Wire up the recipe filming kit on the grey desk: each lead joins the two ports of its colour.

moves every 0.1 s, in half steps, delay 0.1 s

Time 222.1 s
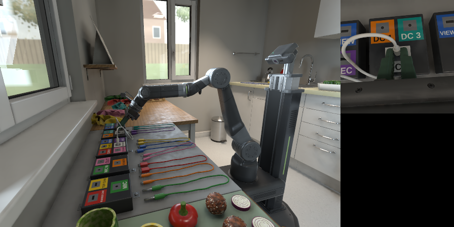C514 R432573457436575481471500596010e560510463

R502510500
R500512500
R500514500500502500500
R500518500
R500520500
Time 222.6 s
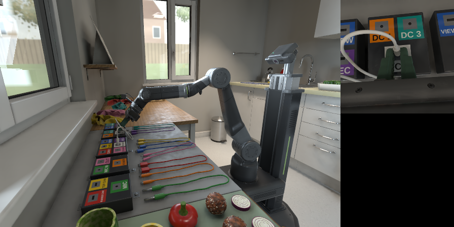C514 R432574457435573481472500596010e560510463

R500522500
R500524500
R500520500
R500520500
R500522500
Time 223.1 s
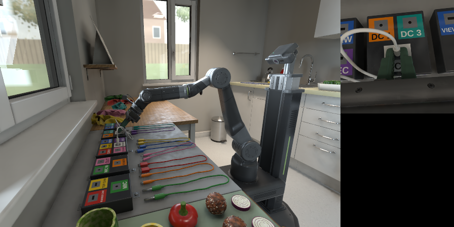C514 R432575457434573481472500596010e560510463

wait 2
R500512500502500498500
R500502500500500500511
R500500500
hold
R500498500
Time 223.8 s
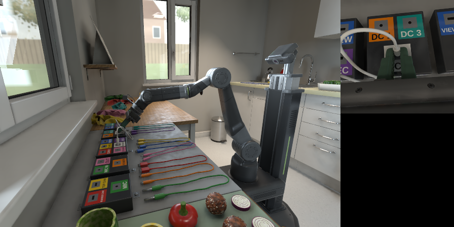C514 R432575457434572480472500596010e561510463

hold
hold
R504496501
R513490503
R524482507
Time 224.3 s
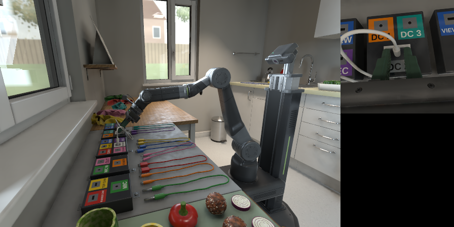C514 R432575457434572481472500596021e562509463

R545468519
R566456531
R582442546498504500500
R584436555491510498500
R563440546474528493500
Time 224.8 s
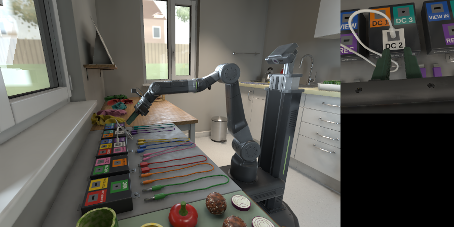C514 R448564465433572481474501597021e580503467

R539450526459546489500
R523458511450554486500
R515462505446558485500
R511466502444560486500
R511470502444560486503
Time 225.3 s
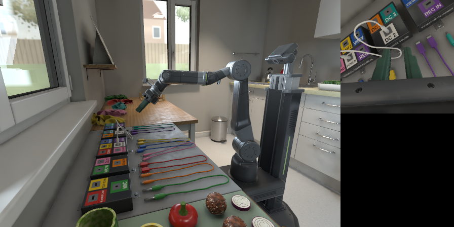C514 R456552471433571481520542589021e588501468

R511474502444558488500
R509476502444558488504
R507482503442560486500
R508486507442560486500
R506492509442560486500
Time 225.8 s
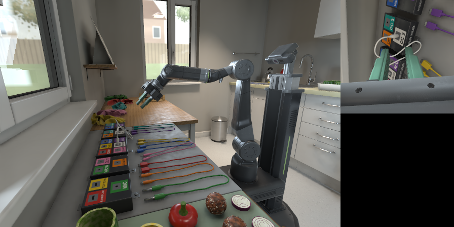C514 R458546472431570481563571532025e591500468

R506496509442560486503
R504502509442558486500
R502506510442558488500
R500512510442558488500
R498516511440558487500
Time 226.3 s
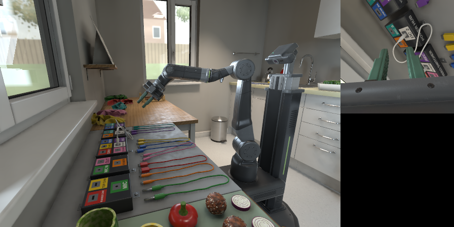C514 R459546474430569481569558457028e592500469

R497526513442556486500
R492536512444556488503
R483550508446552489500
R475564506451546490500
R470572502465534491500
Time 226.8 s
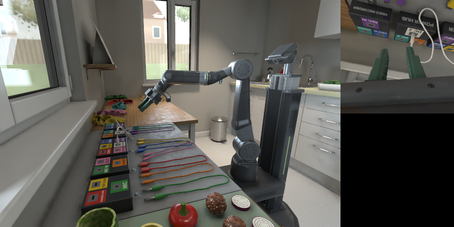C514 R456556477429567481537514408031e587501469

R469572499480520494500
R474554495492508500500
R485532495
R493514497500500500500
R500502498500500500500
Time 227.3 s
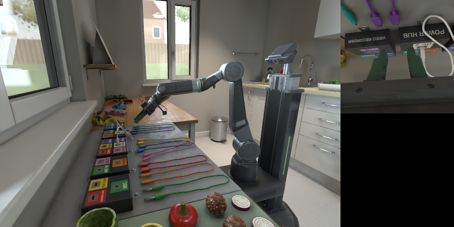C514 R450570477428567481525500403031e579503469

R502498500
hold
R500500500
R498506498
R496516499500500500497
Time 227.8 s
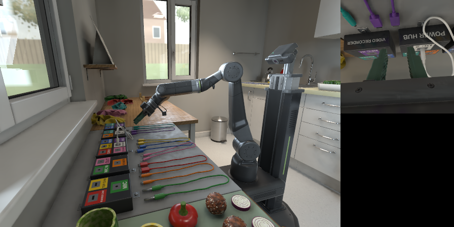C514 R449572477428567481525500403031e578503469

R493532497
R491546498
R493554497
R498554498
R500538498
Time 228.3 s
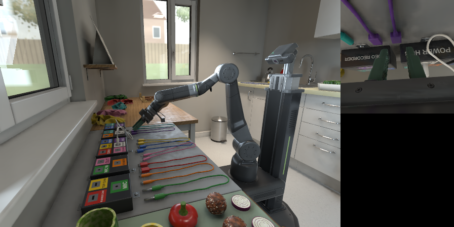C514 R447583476429567481525500403028e573505469

R502522500
R502510500
R502502500500500502472
hold
hold
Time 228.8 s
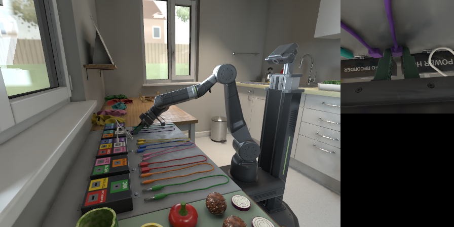C514 R447587476428566482525500403016e571505470

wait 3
R506488501
R513474501500498500500
R526452505506494501500
R537434508513488501500
R546426506526476505500
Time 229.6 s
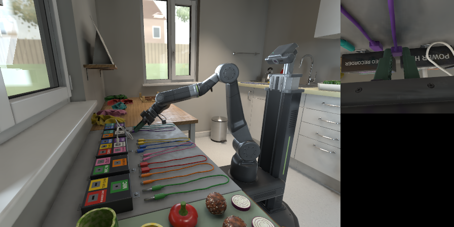C514 R451580477428567481528503404016e578503470

R549428501541462509500
R546434494549452510500
R538442488554450511500
R534448478554448511500
R532452468554448511500
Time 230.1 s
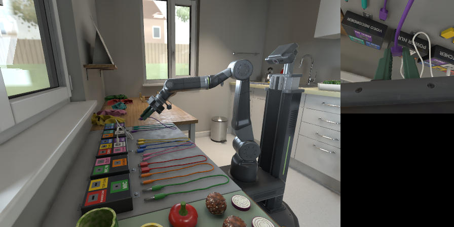C514 R462562476429568482559542431016e593500469

R527458457552448511500
R523462448552448511500
R520466442552448511500
R515470437551448509500
R507474437551446509500
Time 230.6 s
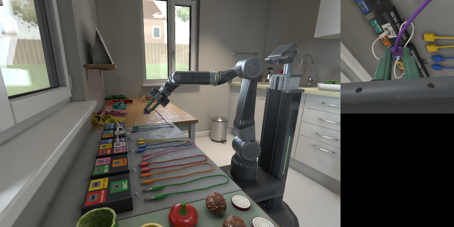C514 R469552463431570482572569494016e601499468

R498476437550446512500
R487480439550446512500
R475482442550446512500
R460488449550446512500
R451492455550446512500
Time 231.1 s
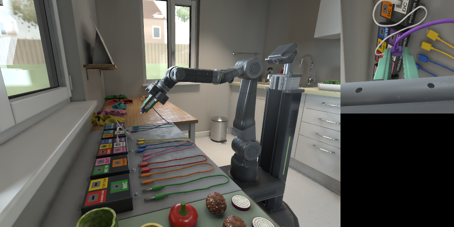C514 R465546446433572482551562559016e595500465

R446498459549446510500
R441502464548444512500
R440514468548444512500
R441526472548446512500
R445544475545448511500
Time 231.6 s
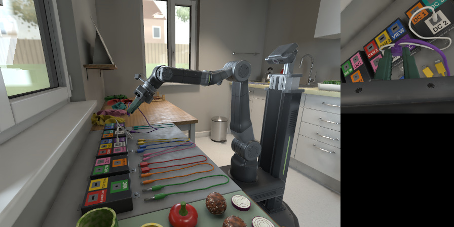C514 R450548436435574481504528596016e578504459

R453560480539452510500
R466570487528466508500
R480570492518480506500
R491556496
R498536498
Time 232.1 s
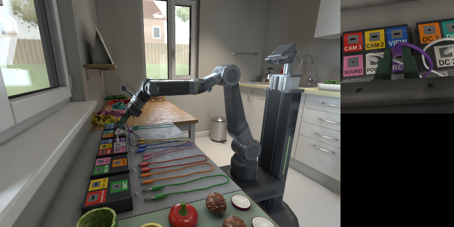C514 R440565432436575481472500596016e568507455

R502516502500500500500
hold
hold
hold
R502502500
R502506500
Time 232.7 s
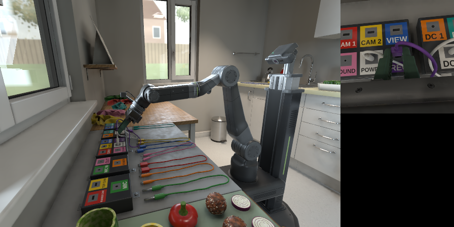C514 R439569432436574481471500596016e567508455

R502508500
R502508500
R502508502
R500510502
R500510500
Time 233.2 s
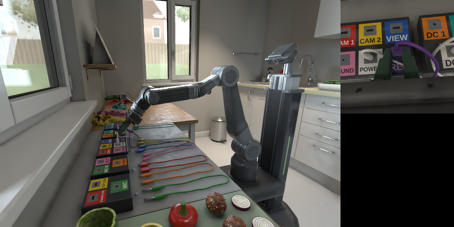C514 R440571432436575481472500596016e567508455

R502510500
R502508502
R502510502
R502512502
R502514500
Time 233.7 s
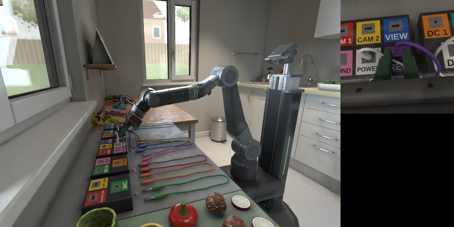C514 R439573432435574481472500596016e567508455

R502518500
R502520500
R502522500
R502524500
R502522500
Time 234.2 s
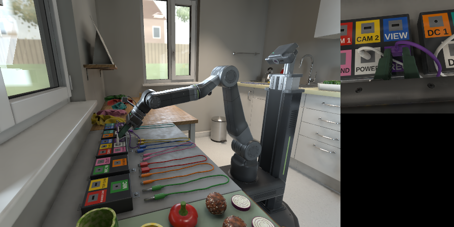C514 R439575432435573481472500596016e566508455

R502520500
R502522500
hold
hold
R502510500501500496500
R502502500500500500511
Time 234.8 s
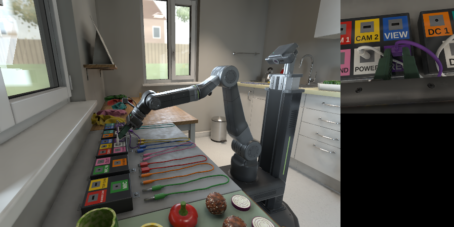C514 R439575432434573481471500596016e567508455

R502500500
hold
hold
R502496502
R511490504
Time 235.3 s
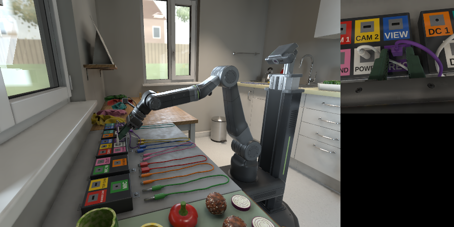C514 R440575432434573481471500596027e567508455

R526480507
R551466509
R576452510
R601440511504498501500
R610432517511494502500
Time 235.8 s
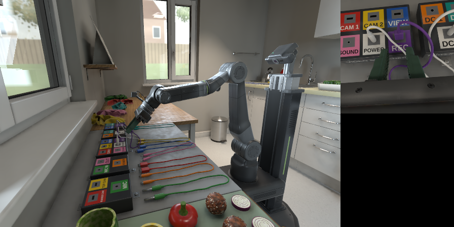C514 R455565434434572481471498596027e584502460

R591432531530486506500
R559436544551476509500
R534446554563468509500
R520456561567466506500
R506468566567466500500
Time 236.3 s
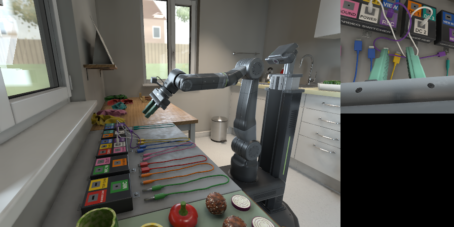C514 R471549446431572498452456576027e601499466

R498480568569468495500
R491494570570468491500
R487504570569466487500
R480512570568466481500
R474518567565468478503
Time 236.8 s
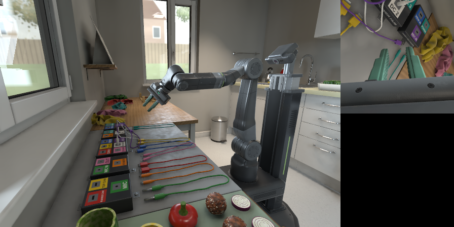C514 R468548465435572523430431518027e597500465

R467522563563468472500
R459526558560468466500
R452528551557468463500
R446530544555468461500
R441536538550470458500
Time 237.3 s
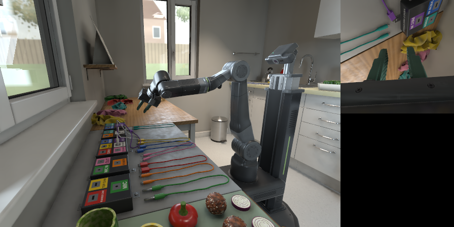C514 R456555480447572545416462461030e577503461

R435542531544472458500
R441550521535478464500
R454556512523484474500
R473546506512490487500
R490532502
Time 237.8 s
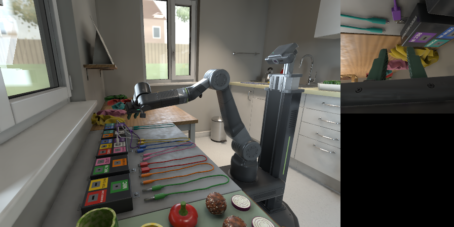C514 R442569485458571557420500441030e556512458

R500516500
hold
hold
hold
R500506500
R497516503502500502500
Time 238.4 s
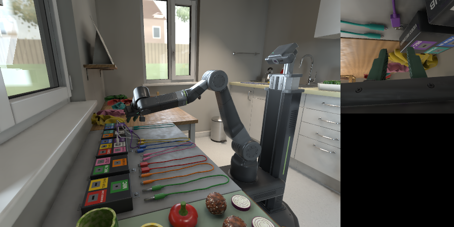C514 R441572485458571556420500440030e556513458

R495532507505502503500
R496546509505504505500
R495552507505502505500
R499552504505502503500
R500538502
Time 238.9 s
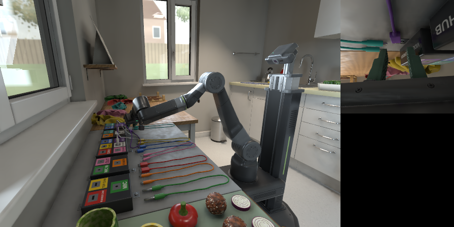C514 R440584487457567560419500442030e551515458

R502524500
R502510500
R502502500500500500470
hold
hold
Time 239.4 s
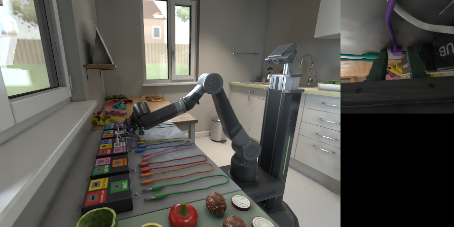C514 R440587487457567561418500442030e550516457

hold
hold
hold
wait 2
R500488500
R500472500
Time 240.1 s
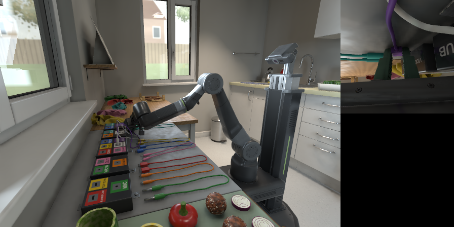C514 R440586487457567561418500442016e550516457

R498446500497502505500
R498428500492504510500
R492418502480510523500
R488420501469518535500
R486432501458524542500
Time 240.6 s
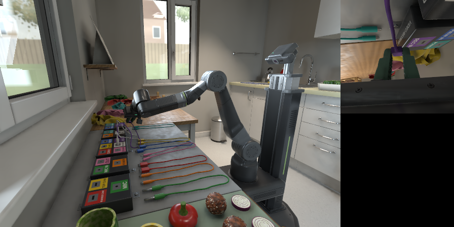C514 R438569487451568555416479450016e556512459

R484444501450526544500
R484456501446528543500
R486464501443528539500
R486470501438530534500
R484474500435530531500
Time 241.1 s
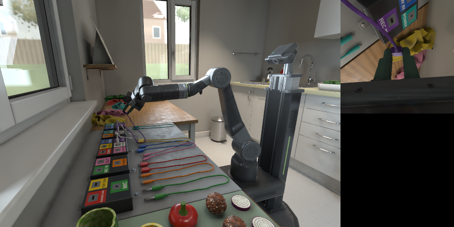C514 R433557487437570534425434497016e562509463

R484482500432530525500
R484486501431532519500
R484490501429534513500
R484494500430534509500
R484500500429534503500
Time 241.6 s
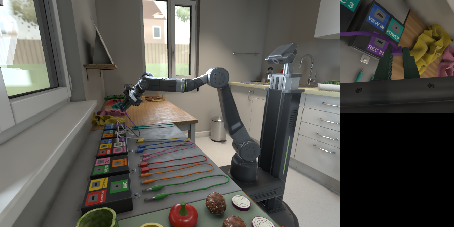C514 R428554488432573507446442561016e560510468

R484506501430534499500
R484518501431534493500
R484528500436532489500
R485544499453524490500
R490554500470516492500
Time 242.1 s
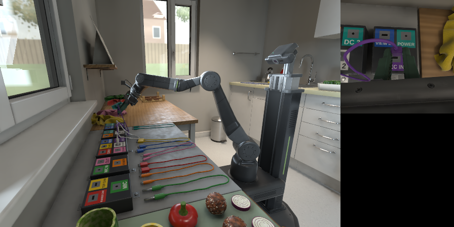C514 R423561488435574484468493594016e552515473

R496546499485508495500
R502530500
R502512500
R502502500
hold
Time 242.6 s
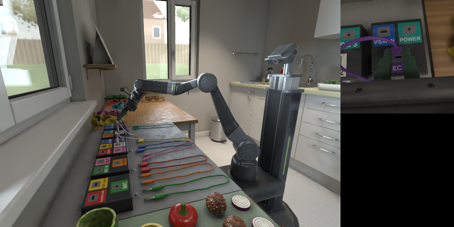C514 R422569488436575481471500596016e550516474

hold
R504500499
R504504499
R502506500
R502508500
R502508500
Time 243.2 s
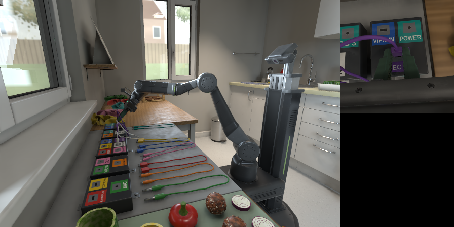C514 R423570488436575481471500596016e550516474

R502508500
R502508500
R504508499
R504508499
R502508500
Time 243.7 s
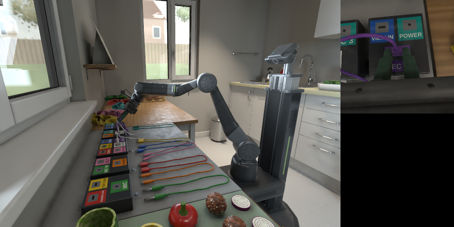C514 R423573488436574481471500596016e550516474

R502510500
R502512500
R502516500
R502520500
R502520500
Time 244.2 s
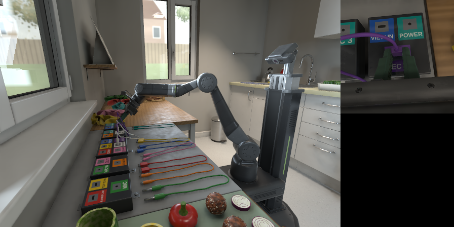C514 R423574488435573481471500596016e550516474

R502522500
R502522500
R502520500
hold
hold
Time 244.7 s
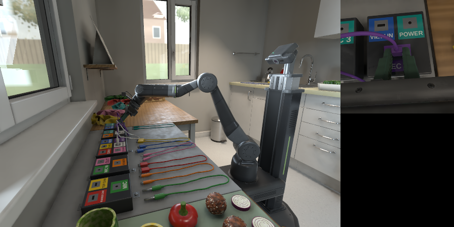C514 R423575488434573481471499596016e550516474

R502510500499500496500
R502502500500500500511
R502500500
hold
R502498500
R504494499
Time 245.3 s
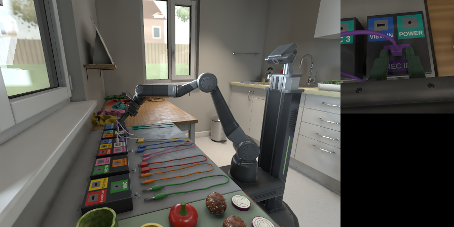C514 R423575488434573481471499596027e550516474

R513488501
R524482507
R547468518
R566454529
R582440546498502498500
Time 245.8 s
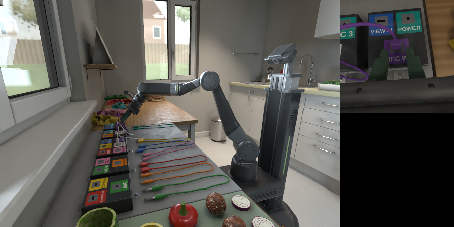C514 R430570491434573481471499596027e558511475

R584434557491510498500
R563440546474528493500
R538450524459546489500
R520458508450556486500
R517462502446560487500
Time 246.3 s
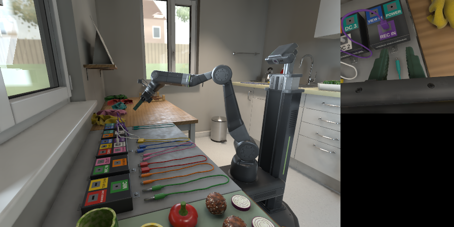C514 R446555502434572481497523597027e571506477

R514466499446560487500
R514468497446560487500
R511472495444560488500
R511476495442560488500
R514482497442560488500
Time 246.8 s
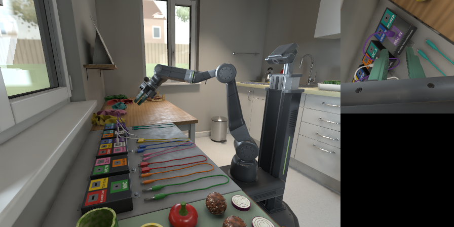C514 R449548501432571482545560566027e575504476

R514486497442560488500
R513490495442560488500
R513494495442560486500
R513500495442558486500
R511506495442558488500
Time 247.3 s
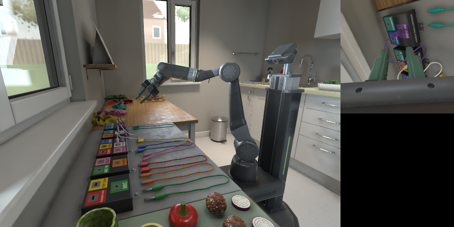C514 R452545500430570482572568486027e579503475

R511512495440560488500
R511516494440560488500
R507524494442558488500
R503536493442556488500
R496552491445552490500
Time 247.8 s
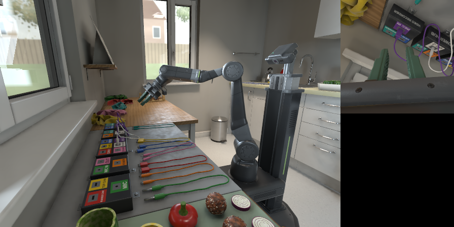C514 R454550499429568483551534421027e582502474

R489564488451546490500
R483572489466534493500
R477572489479522496500
R481554490
R487536495
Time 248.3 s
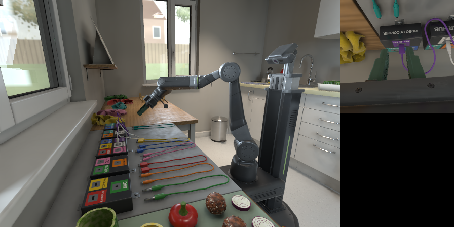C514 R450568496428567483523500403027e576504475

R496514499500500500500
hold
hold
hold
R498506498
R495516497500500500497
